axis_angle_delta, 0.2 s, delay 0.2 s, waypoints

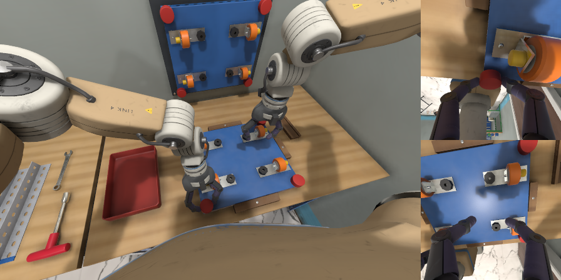R 348 -253 142, 0 0 -100, -17 -99 0, 54, tips 0 -35 146, 0 35 147. L 204 -35 47, -42 -7 -91, 18 -98 -1, 34, tips 0 25 145, 0 -26 146. Base. Camera 92 -20 553, 56 -14 -81, -25 -97 0

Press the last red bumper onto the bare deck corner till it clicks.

right position: -0.1 0.1 0.1; rotation: 0.05 1.00 -0.07 0.9; gripper: 5.4; thumb: 0.0 -0.1 0.0; index: 0.0 0.0 0.0
left position: 0.0 0.0 -1.6; gripper: 1.9; thumb: 0.0 -1.9 -0.7; index: 0.0 3.2 -1.3
base: 0.0 0.0 0.0
